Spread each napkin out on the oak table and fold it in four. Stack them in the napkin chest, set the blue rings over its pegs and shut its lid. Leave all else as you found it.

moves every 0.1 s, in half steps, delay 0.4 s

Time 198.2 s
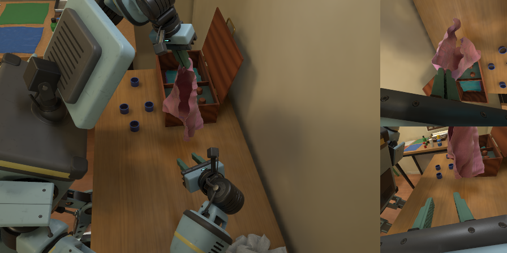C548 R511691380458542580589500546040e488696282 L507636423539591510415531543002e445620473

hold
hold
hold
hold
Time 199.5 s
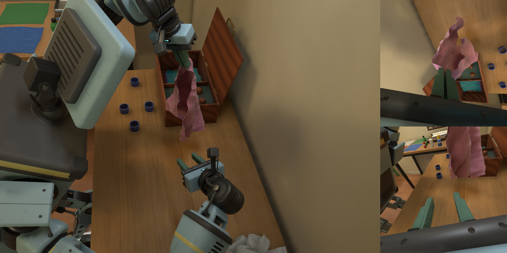C548 R511691380458542580589500546040e488696282 L507636423539591510415531543002e445620473

hold
hold
hold
hold
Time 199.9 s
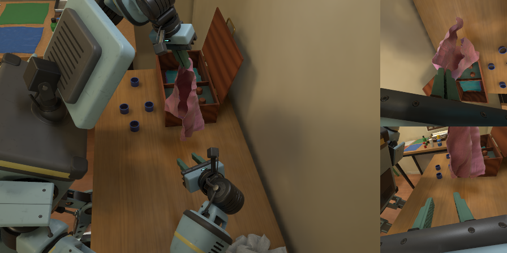C548 R511691380458542580589500546040e488696282 L507636423539591510415531543002e445620473

hold
hold
hold
hold
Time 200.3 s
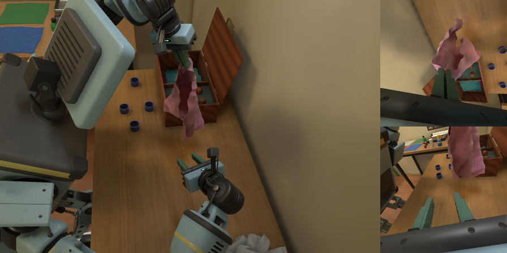C548 R511691380458542580589500546040e488696282 L507636423539591510415531543002e445620473

hold
hold
R499500516502504502505
R499502530504508502500
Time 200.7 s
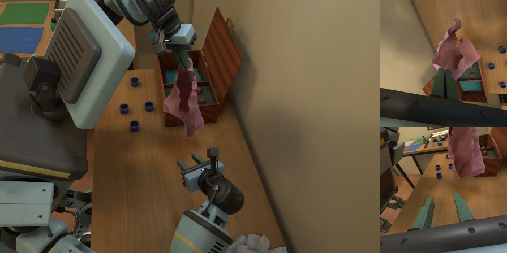C548 R511691380458542580589500546040e488696282 L507636423539591510415531543002e445620473

R498504536504510502500
R500502536504512502500
R498502536504512502500
R498504534504510500500
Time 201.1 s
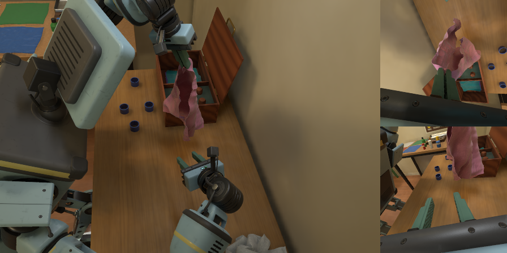C548 R511691384460540582590500544045e488697283 L507636423539591510415531543002e445620473

R499502522
hold
hold
hold
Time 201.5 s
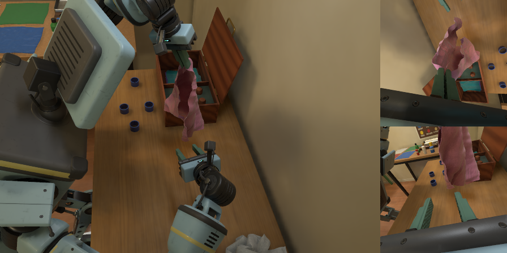C548 R511692392467537587593500536045e489699285 L507636423539591510415531543002e445620473

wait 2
R498500510
R493502522
R491502532
R488502539
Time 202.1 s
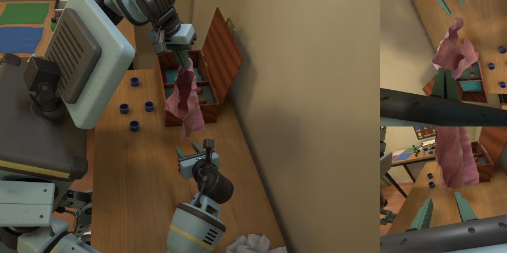C548 R511691392467537587593500536045e489699285 L507636423539591510415531543002e445620473

R486502541
R486502541
R491500532
R493500522
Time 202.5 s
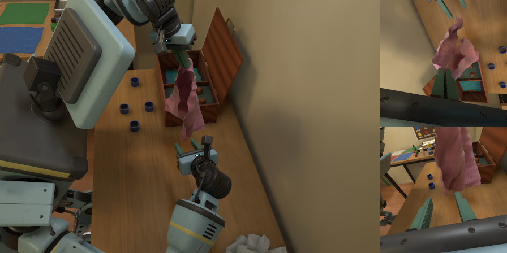C548 R509692398467537587593500536045e491699290 L507636423539591510415531543002e445620473

R498500510
hold
R500500500
hold
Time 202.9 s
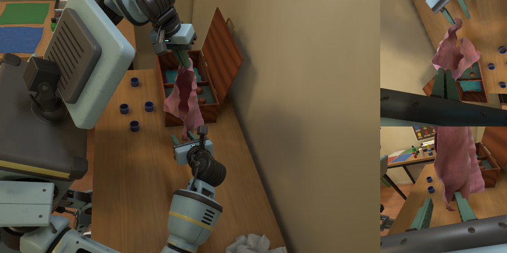C548 R507692406467537587593500536045e493699294 L507636423539591510415531543002e445620473

hold
R500502500500500500460
R500502500500500500460
R500500500500500500460
R500500500500500500472
hold
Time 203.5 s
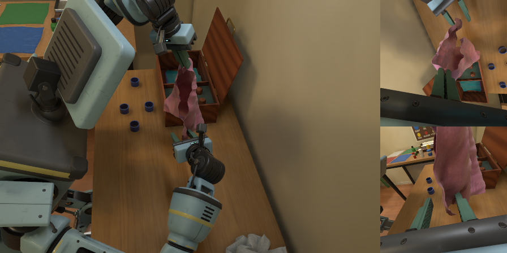C548 R506692407467537587593500535043e493699295 L507636423539591510415531543002e445620473

hold
hold
hold
hold
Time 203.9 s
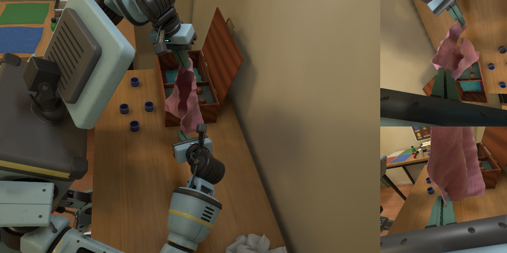C548 R506692407467537587593500535002e493699295 L507636423539591510415532543002e445620473

hold
hold
hold
hold
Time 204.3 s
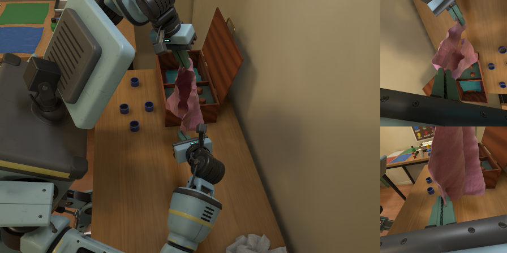C548 R506692407467537587593500535002e493699295 L507636423539591510415532543002e445620473

hold
hold
hold
hold
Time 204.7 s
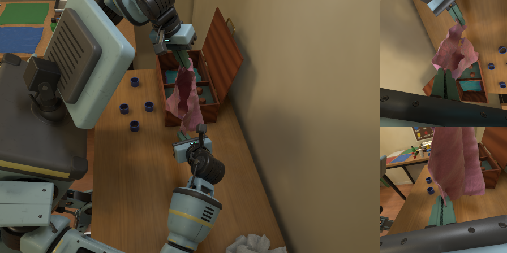C548 R506692407467537587593500535002e493699295 L507636423539591510415532543002e445620473

R506492490494502496500 L502504502502506500500
R511486478486504491500 L504508506506514502500
R515480469483504487500 L503512512508520504500
R520476463479504483500 L505514514508524504500
R524470461475504483500e503436486 L507514514510526504500
R524468461473506481500 L507516514510528504500
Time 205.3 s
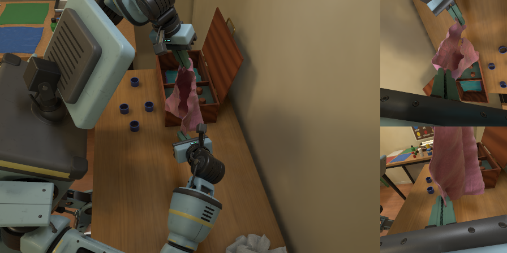C548 R507691405469541586594499535002e493696293 L507636424539591510417531546002e445621473

R524468461475506481500 L507518512510526504500
R524464465475506481500 L509518512512526507500
R522462467475506481500 L509518512512528507500
R521462469475506481500 L509518512510528504500
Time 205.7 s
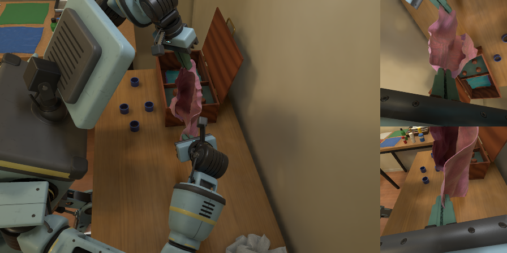C548 R512685396479561577595492532002e493683291 L509640427538592509428523565002e447624477

R523460471475508483500 L509518512508526504500
R523458473475510483500 L511518513508526506500
R523456473477510483500 L512518511508526506500
R523456473477508483500 L512518511508524506500
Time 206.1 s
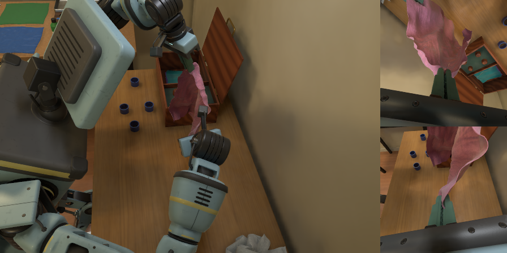C548 R517676388492576564594485529002e493671291 L511644430536593509442514580002e449627479

R523454475477508483500 L512518511508524506500e504508504
R523452477477510483500 L512518511508526506500
R521454481479510483500 L512516509508524504500
R517458485481508485500 L510516508506520504500
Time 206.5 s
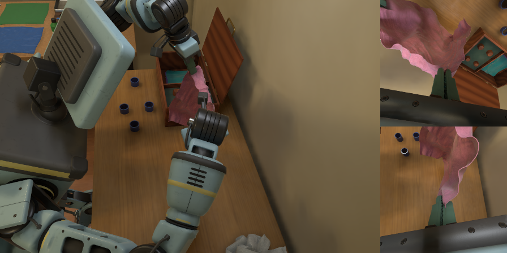C548 R521668383505586551594479526002e492659295 L513648432534594508456508590002e451630480

R515466487484506489500 L508514506504516504500
R512474493488504491500 L506510504504512502500
R506486496 L504504502
R500496498498500498500 L502500500502502500500
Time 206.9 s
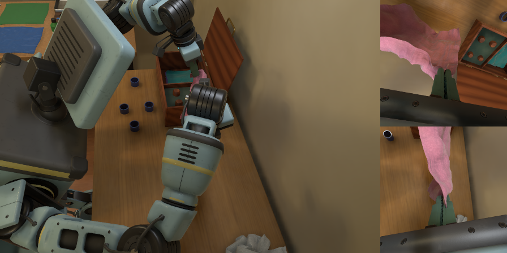C548 R526658378519592535593472524002e490648300 L516651434531595508473501596002e452633481

hold
hold
hold
hold
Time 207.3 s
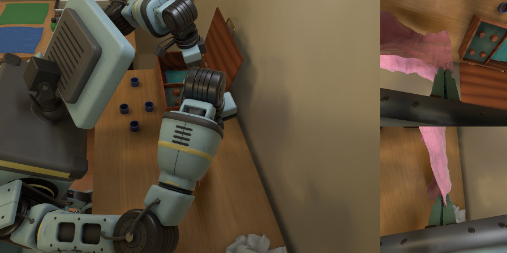C548 R528653376524593528592469524002e490645303 L517653435530595508480498598002e453634481

hold
hold
hold
hold
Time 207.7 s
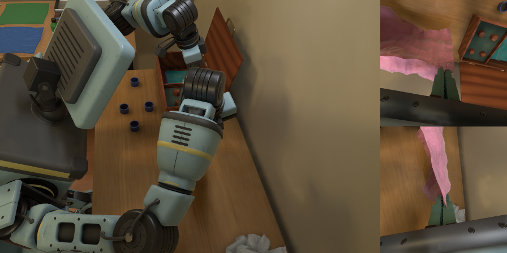C548 R528653376524593528592469524002e490645302 L517653435530595508481497598002e453634481

hold
hold
hold
hold
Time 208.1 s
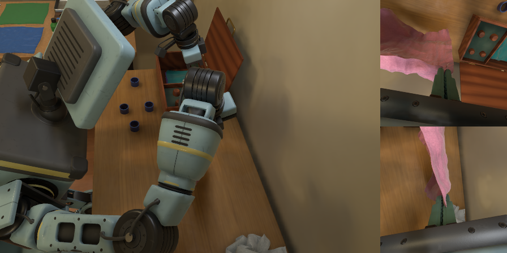C548 R528653376524593528592469524002e490645302 L517653435530595508481498598002e453633481

hold
hold
hold
hold
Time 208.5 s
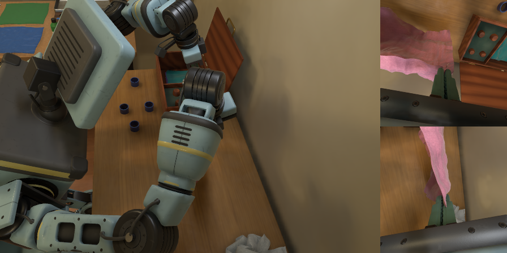C548 R528653376524593528592469524002e490645302 L517653435530595508481498598002e453633481

hold
hold
hold
hold
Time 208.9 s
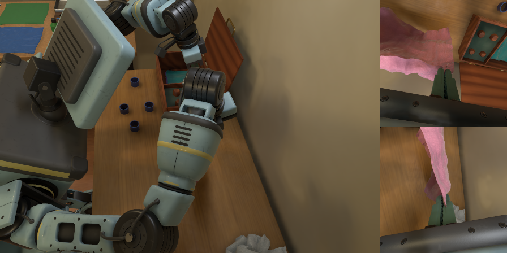C548 R528653376524593528592469524002e490645302 L517653435530595508481498598002e453633481

hold
hold
hold
hold
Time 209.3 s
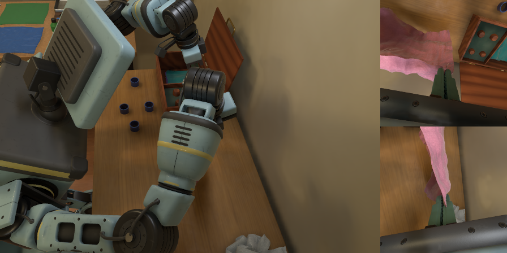C548 R528653376524593528592469524002e490645302 L517653435530595508481498598002e453633481

hold
hold
hold
hold
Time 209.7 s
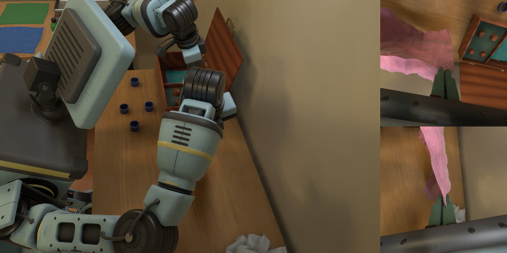C548 R528653376524593528592469524002e490645302 L517653435530595508481498598002e453633481

B498500500
B488500500
B474498500
R492496500 L490496498 B459497500
B450497500
